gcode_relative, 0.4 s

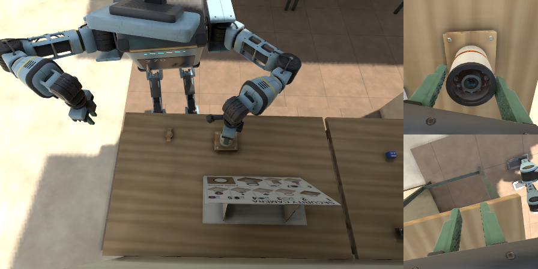R 404 -311 160, 0 1 -100, -98 18 0, 27. L 505 232 98, 0 0 -100, -92 39 0, 66. Base. Camera 901 51 1016, -40 7 -91, 12 99 2

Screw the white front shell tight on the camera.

T2 G91 G1 X0.1 Y0.2 Z0.4 A-0.2 B-0.1 C47.1 S65.9
